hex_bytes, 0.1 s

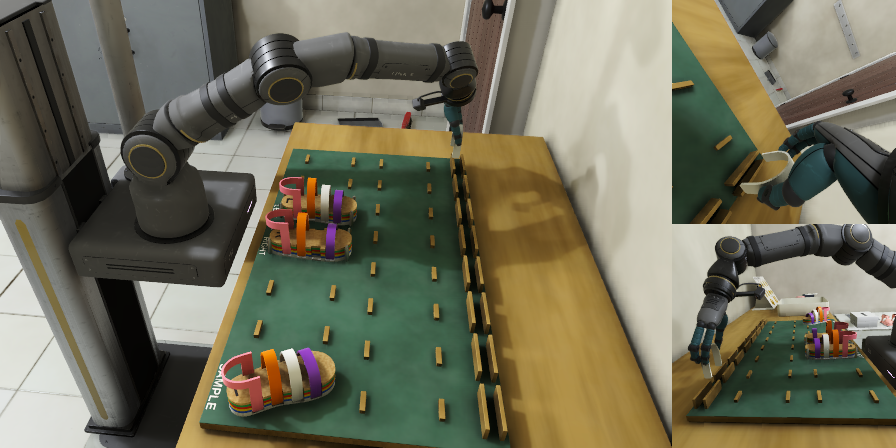R 260 534 1013, 26 97 -3, 10 1 100, 47, tips 13 9 105, 18 68 105, 3 69 105. Base. Camera 650, 1 61 79, 100 -1 0

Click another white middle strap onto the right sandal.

8C071F7C58008008006F3800800800800800800800800800800800800
